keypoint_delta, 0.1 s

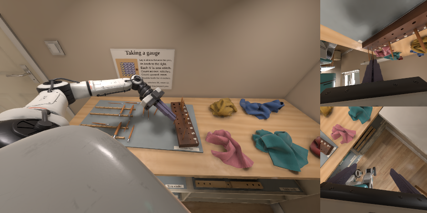R 344 213 -122, 7 99 13, 51 8 -86, 128. L 67 394 366, 73 50 -47, 55 -1 84, 3. Base. Head 42 41. Camera 545, 0 66 75, 100 0 0

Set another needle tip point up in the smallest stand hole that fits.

R500500500 L537512498492484471494483481 B500500500 E499500
